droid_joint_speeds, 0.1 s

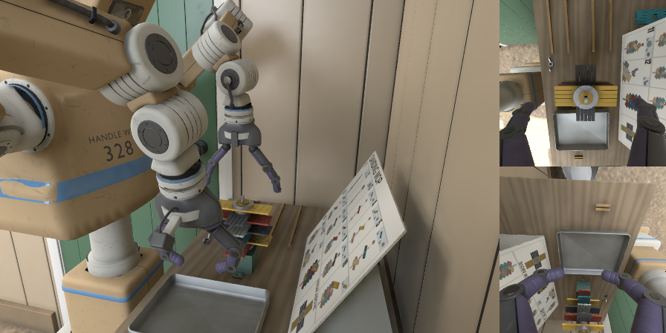R joints 131 43 -125 123 -54 23 -9, 340 -227 171, 0 26 -97, -100 1 0, 52, tips 0 -34 133, 0 34 133. L joints 131 -9 -110 93 -68 39 10, 328 40 208, -1 11 -99, 100 -1 -1, 126, tips 0 83 141, 0 -82 142. Torso joints 512. Base. Camera 522 -631 465, -24 93 -29, 97 25 0

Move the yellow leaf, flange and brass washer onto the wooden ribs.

[0.00, 0.00, 0.00, 0.00, 0.00, 0.00, 0.00, 0.59, 0.000, 0.000, 0.000, 0.000, 0.000, 0.000, 0.00, 0.00, 0.00, 0.00, 0.00, 0.00, 0.00, 0.00, 0.000, 0.000, 0.000, 0.000, 0.000, 0.000, 0.000, 0.000, 0.000, 0.00]
